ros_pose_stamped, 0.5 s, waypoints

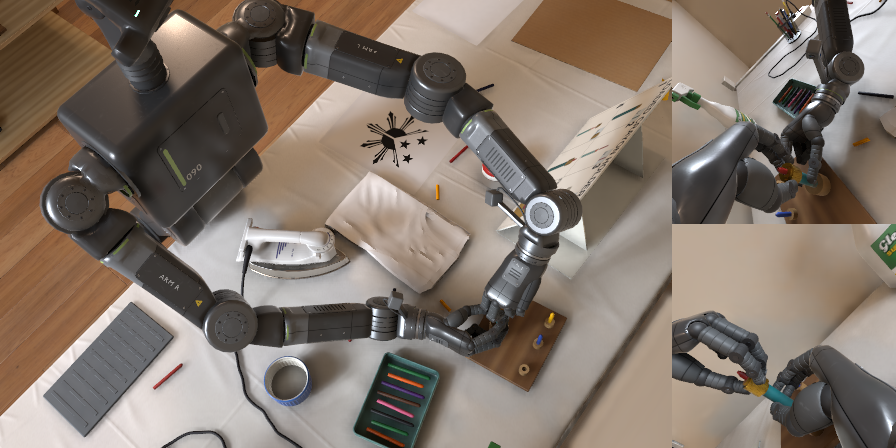R 603 156 80, 41 91 0, 91 -41 0, 11, tips 15 33 124, 24 58 125, 6 59 125, -10 42 56, -22 42 51. L 603 161 130, 5 0 -100, 4 100 0, 15, tips 15 -31 124, 24 -62 125, 6 -60 126, -10 -43 56, -22 -42 51. Base. Camera 794 -282 1270, -41 29 -86, 75 65 -14
right_pose: {position: {x: 0.6030, y: 0.1559, z: 0.0798}, orientation: {x: -0.594, y: -0.385, z: -0.592, w: 0.384}}
right_gripper: {position: 0.0106}
right_thumb: {thumb_x: 0.0153, thumb_y: 0.0328, thumb_z: 0.1238}
right_index: {index_x: 0.0238, index_y: 0.0581, index_z: 0.1249}
right_middle: {middle_x: 0.0060, middle_y: 0.0586, middle_z: 0.1248}
right_ring: {ring_x: -0.0103, ring_y: 0.0423, ring_z: 0.0557}
right_little: {little_x: -0.0220, little_y: 0.0420, little_z: 0.0506}
left_pose: {position: {x: 0.6030, y: 0.1605, z: 0.1296}, orientation: {x: 0.018, y: 0.999, z: 0.001, w: 0.027}}
left_gripper: {position: 0.0155}
left_thumb: {thumb_x: 0.0146, thumb_y: -0.0310, thumb_z: 0.1243}
left_index: {index_x: 0.0237, index_y: -0.0625, index_z: 0.1249}
left_middle: {middle_x: 0.0063, middle_y: -0.0604, middle_z: 0.1256}
left_ring: {ring_x: -0.0099, ring_y: -0.0430, ring_z: 0.0562}
left_little: {little_x: -0.0220, little_y: -0.0419, little_z: 0.0510}
base: {forward: 0.0000, left: 0.0000, turn_left: 0.000}

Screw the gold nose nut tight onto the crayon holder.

right_pose: {position: {x: 0.6032, y: 0.1560, z: 0.0796}, orientation: {x: -0.595, y: -0.385, z: -0.592, w: 0.384}}
right_gripper: {position: 0.0000}
right_thumb: {thumb_x: 0.0174, thumb_y: 0.0514, thumb_z: 0.1172}
right_index: {index_x: 0.0220, index_y: 0.0489, index_z: 0.1215}
right_middle: {middle_x: 0.0061, middle_y: 0.0504, middle_z: 0.1204}
right_ring: {ring_x: -0.0106, ring_y: 0.0425, ring_z: 0.0556}
right_little: {little_x: -0.0214, little_y: 0.0416, little_z: 0.0508}
left_pose: {position: {x: 0.6036, y: 0.1605, z: 0.1282}, orientation: {x: 0.065, y: 0.998, z: -0.001, w: 0.025}}
left_gripper: {position: 0.0190}
left_thumb: {thumb_x: 0.0147, thumb_y: -0.0296, thumb_z: 0.1243}
left_index: {index_x: 0.0237, index_y: -0.0637, index_z: 0.1250}
left_middle: {middle_x: 0.0062, middle_y: -0.0620, middle_z: 0.1257}
left_ring: {ring_x: -0.0100, ring_y: -0.0432, ring_z: 0.0560}
left_little: {little_x: -0.0214, little_y: -0.0417, little_z: 0.0516}
base: {forward: 0.0002, left: -0.0002, turn_left: 0.000}
